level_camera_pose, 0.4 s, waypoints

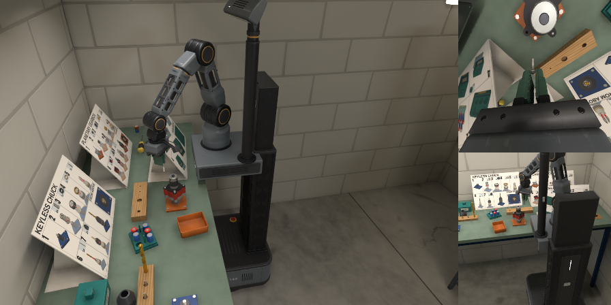R -288 725 1068, -1 100 0, -35 0 -94, 8. Base. Camera 915, 1 54 84, 100 -1 0
R428681517499600500465500406008 B500500500

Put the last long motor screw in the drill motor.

R438683515500600501456501410000
